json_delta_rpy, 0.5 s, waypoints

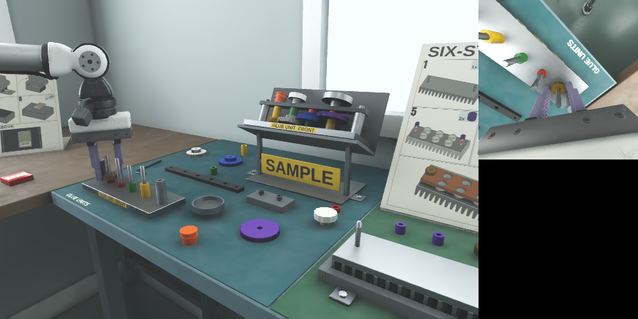R 613 140 36, 0 0 -100, -70 71 0, 32. Base. Camera 165 -443 269, 82 49 -30, 50 -87 -4

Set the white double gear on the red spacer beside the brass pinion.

{"arm": {"position": {"x": 22.3, "y": -1.0, "z": 71.2}, "rotation": {"roll": -0.3, "pitch": -0.1, "yaw": -0.2}, "grip": 0.35}, "base": {"forward": -0.2, "left": -0.4, "turn_left": 0.0}}
